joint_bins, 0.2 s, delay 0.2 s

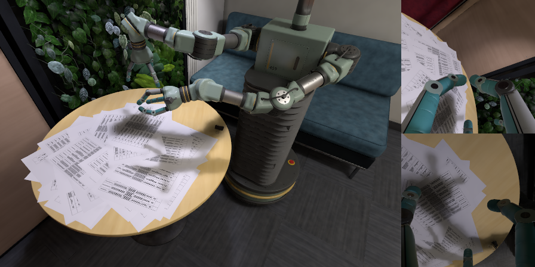R joints 102 0 85 77 32 120 -76, 458 -522 218, -12 -3 -99, -71 70 6, 128, tips 0 -87 145, 37 22 147, -75 43 145. L joints 75 -20 -66 51 -160 33 24, 665 -346 255, 64 -74 -21, 13 -16 98, 63, tips 0 12 147, 10 -6 147, -83 -48 140. Torso joints 248. Camera 1109 197 761, -60 -39 -70, -55 84 1

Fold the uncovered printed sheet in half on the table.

129 128 128 128 127 128 128 230 128 128 128 128 128 128 128 128 128 128 128 129 128 128 129 127 114 128 128 128 128 128 128 128 128 128 116
